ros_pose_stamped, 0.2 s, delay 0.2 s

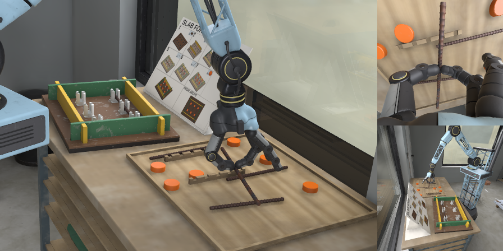R 644 -242 865, 11 -8 -99, 82 -55 13, 1, tips 0 -14 158, 30 103 172, 0 11 161, -30 103 172. Camera -492 -1059 1556, 70 60 -39, 67 -74 6
pose: {position: {x: 0.6444, y: -0.2415, z: 0.8650}, orientation: {x: 0.881, y: 0.468, z: 0.028, w: 0.060}}
gripper: {position: 0.0012}
thumb: {thumb_x: 0.0000, thumb_y: -0.0139, thumb_z: 0.1583}
index: {index_x: 0.0303, index_y: 0.1032, index_z: 0.1718}
middle: {middle_x: 0.0000, middle_y: 0.0106, middle_z: 0.1605}
ring: {ring_x: -0.0303, ring_y: 0.1034, ring_z: 0.1720}

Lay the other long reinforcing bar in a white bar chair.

pose: {position: {x: 0.6436, y: -0.1897, z: 0.8697}, orientation: {x: 0.800, y: 0.596, z: 0.044, w: 0.062}}
gripper: {position: 0.0000}
thumb: {thumb_x: 0.0000, thumb_y: 0.0041, thumb_z: 0.1458}
index: {index_x: 0.0303, index_y: 0.1010, index_z: 0.1729}
middle: {middle_x: 0.0000, middle_y: -0.0169, middle_z: 0.1400}
ring: {ring_x: -0.0303, ring_y: 0.1014, ring_z: 0.1730}
